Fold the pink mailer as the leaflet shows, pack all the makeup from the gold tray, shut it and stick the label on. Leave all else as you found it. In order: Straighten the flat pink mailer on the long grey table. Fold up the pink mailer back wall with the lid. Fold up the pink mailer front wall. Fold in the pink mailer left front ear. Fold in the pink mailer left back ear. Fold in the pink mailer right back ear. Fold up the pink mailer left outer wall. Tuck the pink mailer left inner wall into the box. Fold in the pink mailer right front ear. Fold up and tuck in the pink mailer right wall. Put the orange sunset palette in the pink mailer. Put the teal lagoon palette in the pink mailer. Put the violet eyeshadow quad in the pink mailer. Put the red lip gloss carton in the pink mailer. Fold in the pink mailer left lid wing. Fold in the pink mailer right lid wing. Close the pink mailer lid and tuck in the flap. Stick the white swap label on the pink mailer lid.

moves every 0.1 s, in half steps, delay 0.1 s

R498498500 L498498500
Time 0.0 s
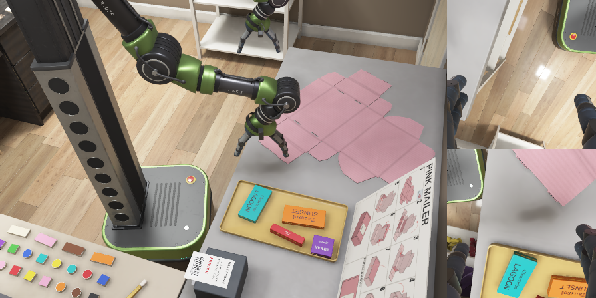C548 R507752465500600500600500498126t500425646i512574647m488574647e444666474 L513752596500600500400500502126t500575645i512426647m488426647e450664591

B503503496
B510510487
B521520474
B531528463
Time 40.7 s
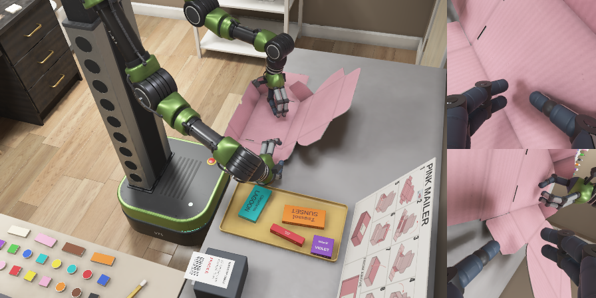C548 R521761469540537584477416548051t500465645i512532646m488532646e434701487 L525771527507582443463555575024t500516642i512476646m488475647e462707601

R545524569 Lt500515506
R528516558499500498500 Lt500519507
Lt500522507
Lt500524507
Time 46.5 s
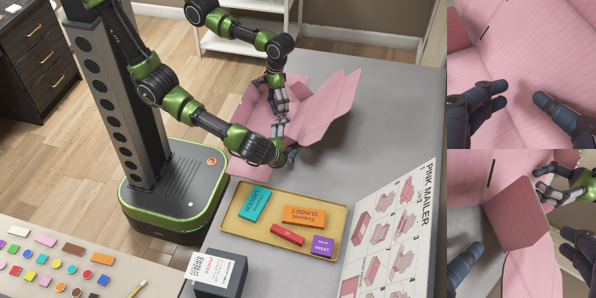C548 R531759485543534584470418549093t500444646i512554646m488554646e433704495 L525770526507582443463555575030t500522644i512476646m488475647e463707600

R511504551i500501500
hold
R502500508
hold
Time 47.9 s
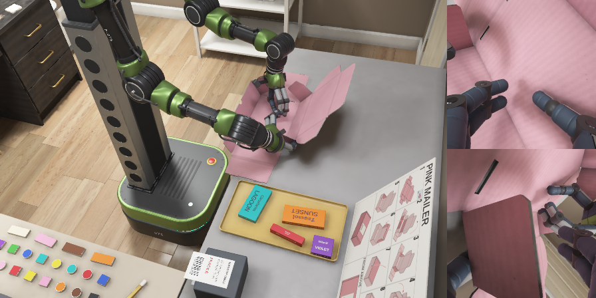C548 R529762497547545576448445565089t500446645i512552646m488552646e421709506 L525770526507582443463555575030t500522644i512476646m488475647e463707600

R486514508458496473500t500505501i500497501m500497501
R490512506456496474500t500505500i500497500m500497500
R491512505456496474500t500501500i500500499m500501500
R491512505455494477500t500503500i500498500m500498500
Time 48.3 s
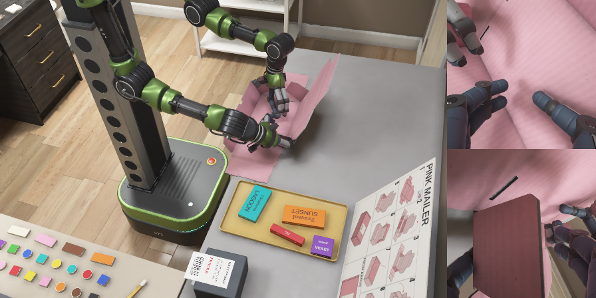C548 R527764498553554565439471574079t500452646i512548647m488547647e412711511 L525770526507582443463555575030t500522644i512476646m488475647e463707600

R491512505453494481500t500499500i500501500m500501500
R493510504453496485500t500502500i500499500m500499500
R491510505456496488500t500499500i500501500m500501500
R493508504467498491500t500502500i500499500m500499500
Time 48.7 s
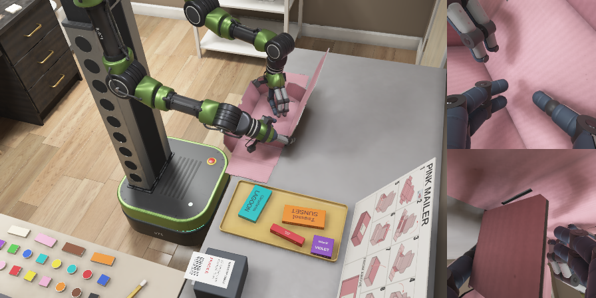C548 R525767498557565550435499576078t500452646i512547647m488547647e404712515 L525770526507582443463555575030t500522644i512476646m488475647e463707600

R494506506479498496500t500499500i500501500m500501500
R495504507t500503500i500499500m500499500
R495504507t500500499i500501500m500501500
R494502510t500503500i500499500m500499500 Lt500536502
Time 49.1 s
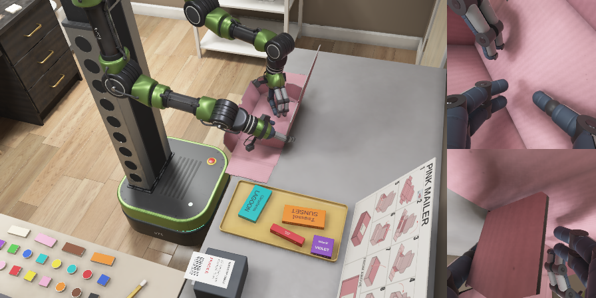C548 R524768499558568544434507575079t500451646i512547647m488547647e401712516 L525770526507582443463555575030t500522644i512476646m488475647e463707600

R496506509t500503500m500498500
R498516508t500510500i500493500m500492500
R499528507
R498538505t500510499i500493499m500493499
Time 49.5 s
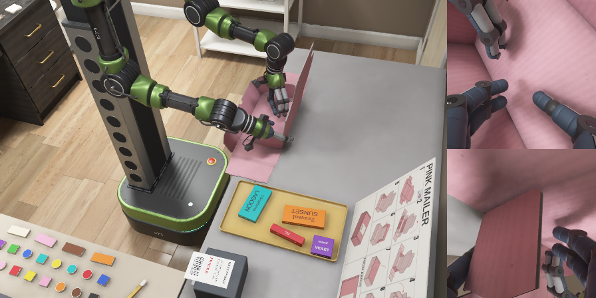C548 R524769499559568544434508575073t500454645i512544647m488544647e401712517 L525770526507582443464555575030t500522644i512476646m488475647e463707600

R499540503t500510499i500492499m500492499 L491524508498502501500t500538502i500498501m500499500
R498540501t500509499i500490500m500492499 L488488507493502495500
Rt500509499m500493499 L484448509484502488500t500540501i500496500m500497500
Ri500488501m500494499 L487410521479500487500
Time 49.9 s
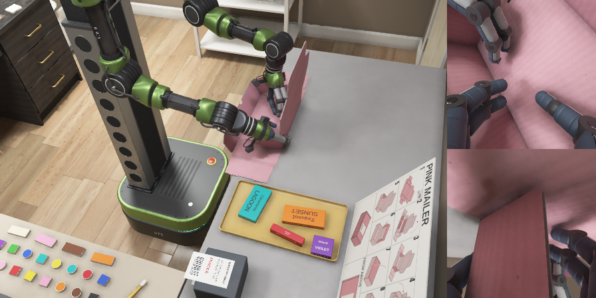C548 R524770500559567546434506575058t500464645i512543645m488535646e402712516 L525768526508581441465557574039t500530646i512474647m488474647e463707601

Rt500504500m500497500 L494388531476494486500t500527498i500495500m500495500
Rt500501501i500489502m500499501 L503382542475488489500t500497500i500497500
Rt500500501m500501501 L506392552475482491500t500503499i500496500m500496499
Rt500499500i500490502m500502500 L505416562475476493500t500494500i500500499m500500499
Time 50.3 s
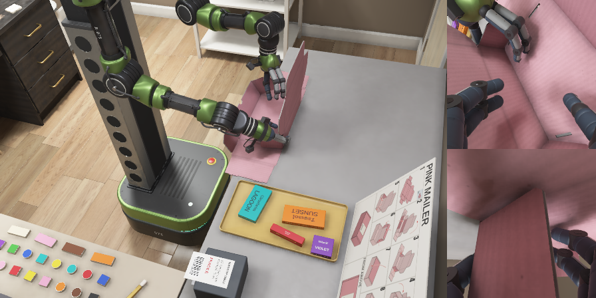C548 R524771500558567547435504576054t500466645i512543644m488531646e403712516 L524749532517571431466570563070t500557646i512470647m488470647e453711610

Rt500499500i500491502m500502500 L503438567478472494500t500496500i500494500m500494500
Rt500499500 L498462570480468493500t500487500
L495480574483464494500t500487500i500492500m500492500
Rt500499500m500501500 L495490576483462494500t500488500i500495500m500495500
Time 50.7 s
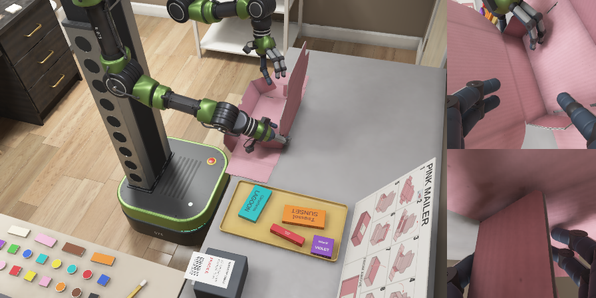C548 R524771500558567547435503576056t500465645i512543644m488533646e403712516 L524741542530562428461577550068t500550646i512465647m488465647e445712617

L495494576483462494500t500502500i500497500m500497500
Ri500492502m500501500 L492496576483462494500t500503500i500498500m500498500
L490502572483460494500t500503500i500496500m500496500
Rm500501500 L487512567483458494500t500498500i500495500m500495500
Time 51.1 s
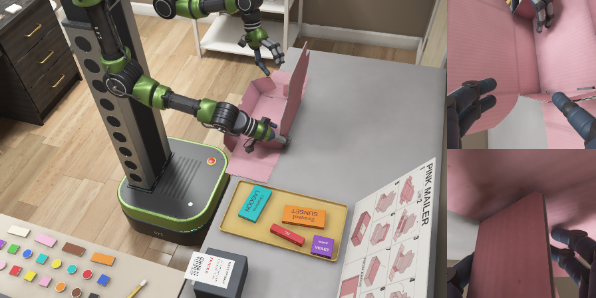C548 R524771500558567547435503576058t500464645i512543644m488534646e403712516 L523740554547554430455582534069t500547646i512461646m488461647e432711624

L484520562483458494500t500499500i500493500m500493500
L478532556483456494500t500501500
L476540550483454494500t500503500i500495500m500495500
L471546546483454494500t500503500i500496500m500496500
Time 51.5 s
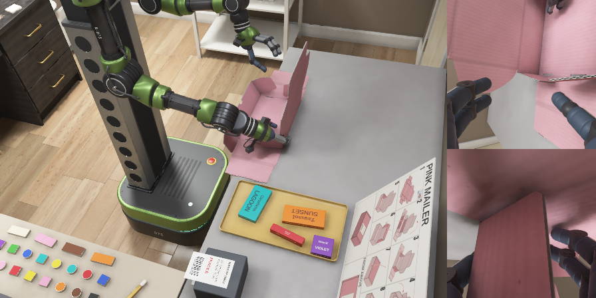C548 R524771500558567547435504576058t500464645i512543644m488534646e403712516 L520742565564546439452587514075t500547646i512455646m488455647e417708630

L470550544483454494500t500503500i500496500m500496500
L469552543483454494500t500504500i500496500m500496500
L471556539483456491500t500504500i500496500m500496500
L476564532483460491500t500505500i500495500m500495500
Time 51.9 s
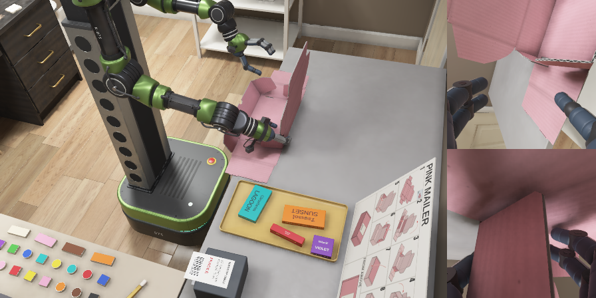C548 R524771500558567547435504576058t500464645i512543644m488534646e403712516 L515750573580538453454589493083t500551646i512451647m488451647e405703638

L481570524483464491500
L488578516485468490500t500505500i500495500m500495500
L494580510484472488500t500504500i500496500m500496500
L504570507481476486500t500505500i500495500m500495500
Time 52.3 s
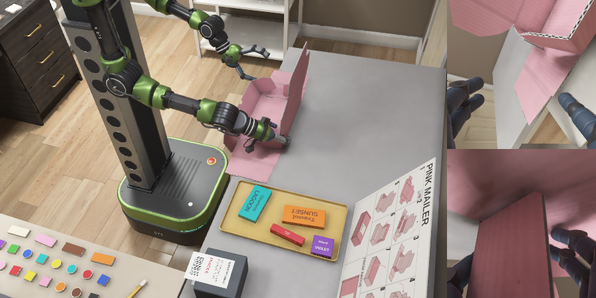C548 R524771500558567547435504576058t500463645i512543644m488534646e403712516 L512763578591528469464590475094t500556646i512445647m488445647e404700647

L515552503476480486500t500504500i500496500m500496500
L541532491480480488500t500504500i500495500m500495500
L560514480484478493500t500503500
L554504479491482496500
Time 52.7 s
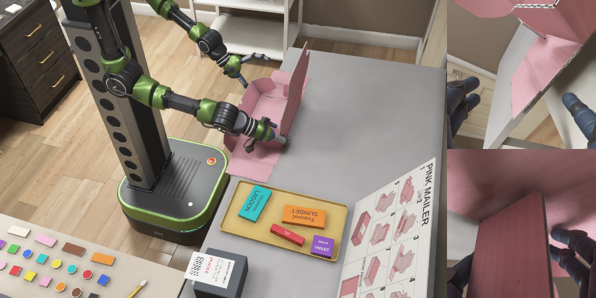C548 R524771500558567547435504576058t500463645i512543644m488534646e403712516 L516769578595519476473589462103t500560646i512441647m488441647e408702646

L535502485
hold
hold
hold
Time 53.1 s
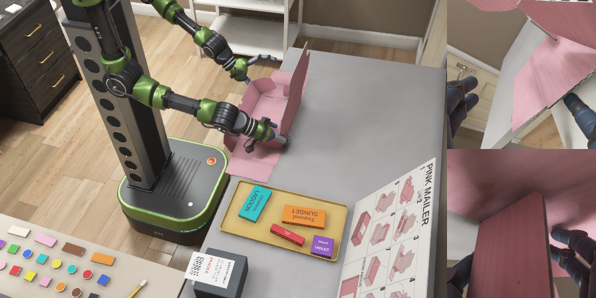C548 R524771500558567547435504576058t500463645i512543644m488534646e403712516 L521769576597517482477588458105t500562646i512439647m488439647e413705643

hold
hold
hold
L505504497
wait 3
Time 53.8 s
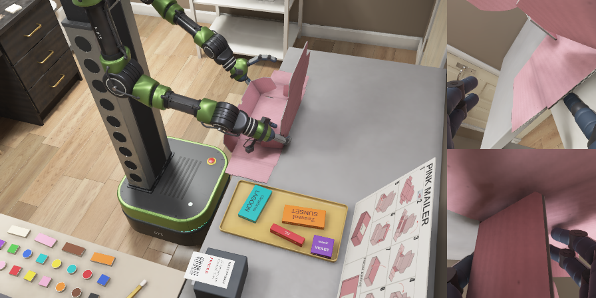C548 R524771500558567547435504576058t500463645i512543644m488534646e403712516 L521769576597517481476588458105t500562646i512439647m488439647e413705643

L505482502501502497500t500501500i500499500
L508464507502504495500t500502500i500498500m500498500
L507448508501506490500
L505442504501508490500
L506440494501514490500
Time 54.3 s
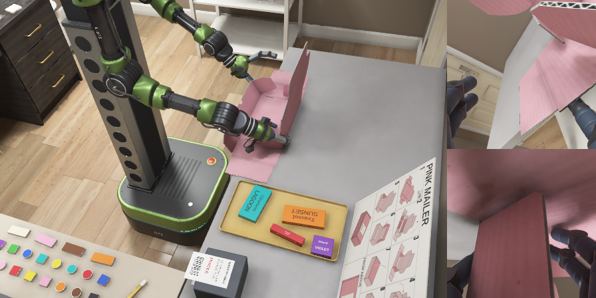C548 R524771500558567547435504576058t500463645i512543644m488534646e403712516 L522763578597514479478589459109t500564646i512438647m488438647e409703643

L508442486501520493500t500499500
L510444476499526494500
L509448467497532495500t500498501m500499500
L508458457494534497500t500494502i500503501m500502501
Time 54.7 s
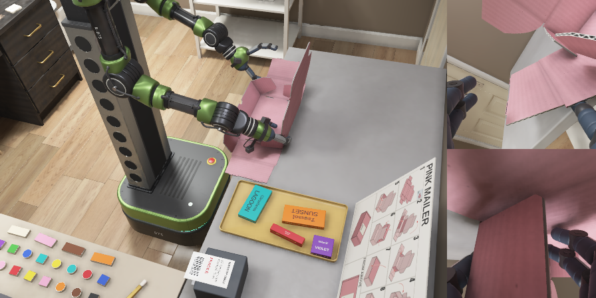C548 R524771500558567547434504575059t500462645i512543644m488534646e403712516 L522755576595511471478589461112t500567645i512438647m488438647e406702642

L507470450489534501500t500490502i500505501m500505501
L506486446486530503500t500488502i500507501m500507501
L507500448485526506500t500493501i500503500m500504500
L504516459488522507500t500493501i500505500m500505500
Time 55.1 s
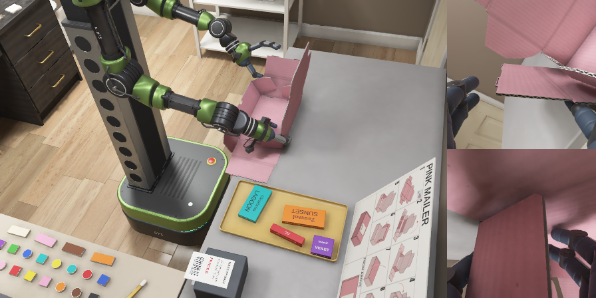C548 R524771500558567547435504576059t500462645i512543644m488534646e403712516 L523750568588509452470587461099t500559646i512443648m488442648e406704636

L506526469491516505500t500497500i500503500m500503500
L505532476493514504500t500495500i500505500m500505500
L503532480497512502500t500498500m500503500
L497524483510512494500t500496500i500506500m500505500
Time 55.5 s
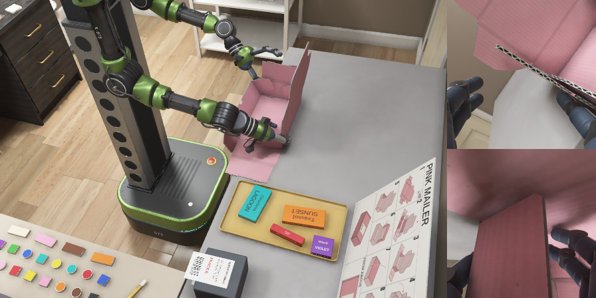C548 R524771500558567547435504576059t500463645i512543644m488534646e403712516 L523752564583508445465585460089t500552647i512446648m488446648e408705633

L491516484523512485500t500499499m500504499
L486508483535514476500t500497499i500506499m500506499
L482504485537514472500m500505499
L481504483541516470500t500505499i500499499m500499499
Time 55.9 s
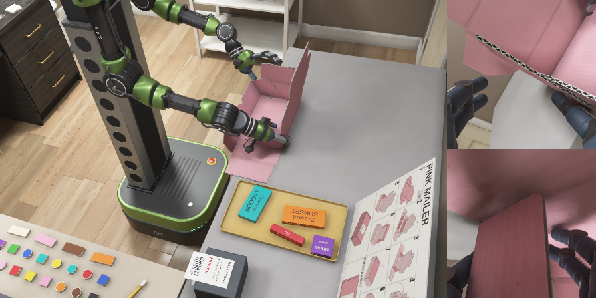C548 R524771500558567547435503576059t500463645i512543644m488534646e403712516 L522755562580508440468590470077t500546646i512452647m488451647e410706634

L480504484540516473500i500498500m500499500
L481502490542516488500t500507499
L479500496540514505500t500505499i500501500m500501500
L480500502539508520500i500501500
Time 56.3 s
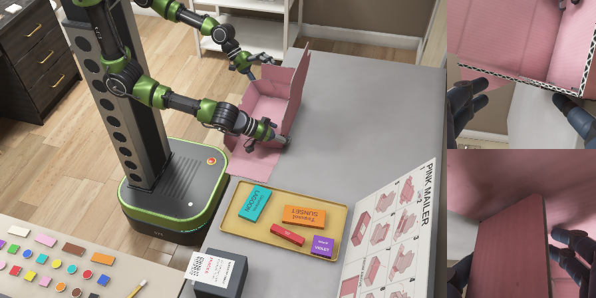C548 R524771500558567547435504576059t500463645i512543644m488534646e403712516 L519756560575511435480598493079t500548646i512452647m488452647e410705638

L480500505536504528500t500499500i500503500m500502500
L482502508535498533500t500495500i500502500m500502500
L483504507533494534500t500491500i500505500m500505500
L484506504528492537500t500489500i500507500m500507500
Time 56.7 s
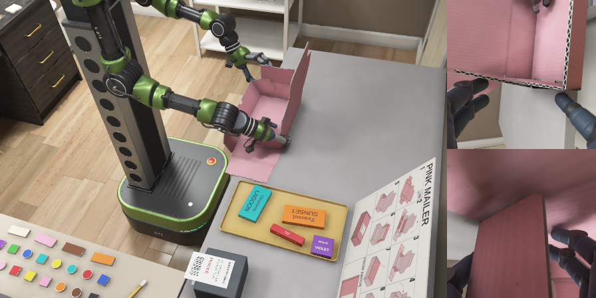C548 R524771500558567547435504576059t500463645i512543644m488534646e403712516 L515756561570533437468594514079t500549645i512452647m488453647e411705639

L485508502520490539500t500500501i500502500m500501500
L485510497509488541500m500498500
L486510492499488539500t500505500
L489508488484490532500
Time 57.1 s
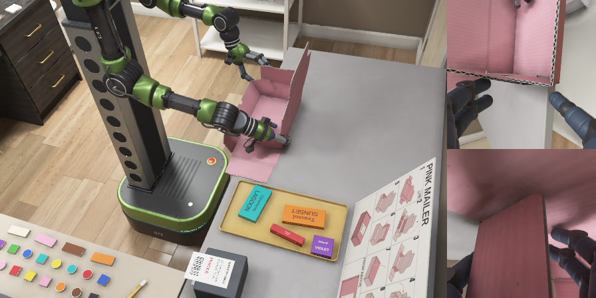C548 R524771500558567547435504576059t500463645i512543644m488534646e403712516 L511757562564554445449583522072t500544646i512454647m488457647e415707638

L493506483472490523500i500502500
L497502479467492511500
L502496476469492499500i500503500
L509486475476496481500i500503500
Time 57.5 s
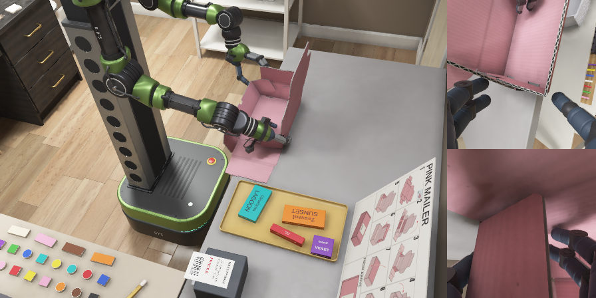C548 R524771500558567547435503576059t500463645i512543644m488534646e403712516 L509758560559556442436576509075t500546645i512453647m488455647e415707635

L512480473484498468500i500502500
L515480473494504457500
L519482476501506456500
L514488481502506467500
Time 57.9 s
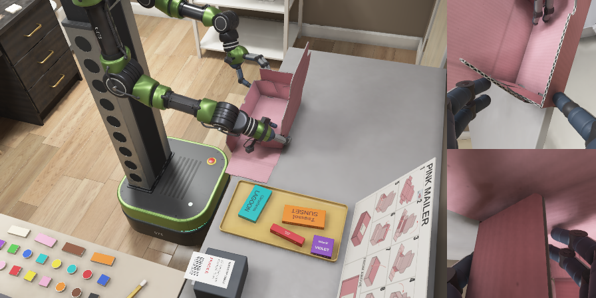C548 R524771500558567547435504576059t500463645i512543644m488534646e403712516 L511756557567542438446584499075t500547645i512455646m488455647e413706638

hold
hold
Lt500497501
Lt500496501
